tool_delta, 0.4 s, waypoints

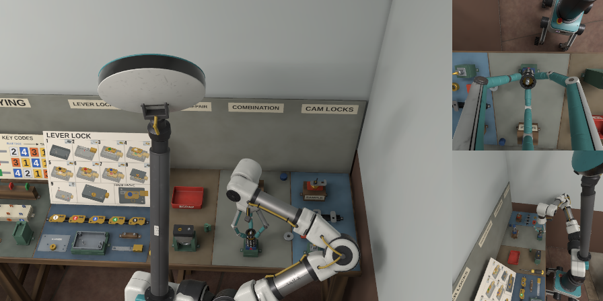R 38 1546 999, 4 99 -10, -84 9 54, 33, tips 0 -22 199, 20 11 199, -20 12 199. Base. Camera 1668, -2 74 67, 100 3 0

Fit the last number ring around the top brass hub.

R501499505491492500485t500507498i491494498m507494497 B500500500
